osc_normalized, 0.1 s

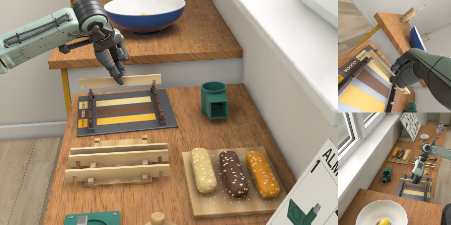R 563 124 901, 32 0 -95, 14 99 5, 3, tips 19 45 149, 31 67 150, 8 67 150, -14 51 68. Camera 384 -1215 1433, 21 88 -44, 97 -25 -4

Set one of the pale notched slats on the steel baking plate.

[0.022, 0.105, -0.006, 0.000, 0.000, 0.011, 1.00, 0.000, 0.000, 0.000, 0.000, 0.000, 0.000, 0.000, 0.000, 0.000, 0.000, 0.000, 0.000]
